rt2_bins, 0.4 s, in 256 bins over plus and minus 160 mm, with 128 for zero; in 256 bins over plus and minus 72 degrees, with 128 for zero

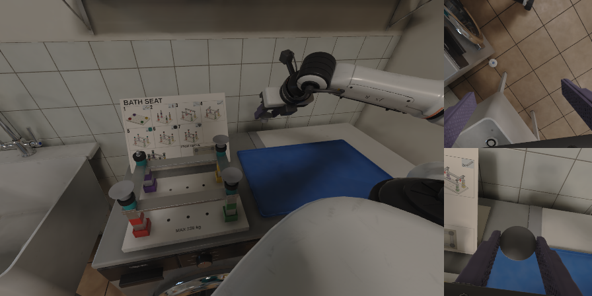R 406 -565 251, 59 -41 -69, -57 -82 0, 53. L 400 239 286, 0 0 -100, -48 88 0, 128. Base. Head -46 37. Camera 130 -62 521, 56 -57 -60, -72 -70 0

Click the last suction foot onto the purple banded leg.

0 164 196 134 128 128 142 170 128 128 128 128 128 128 0 128 128 128 128 128
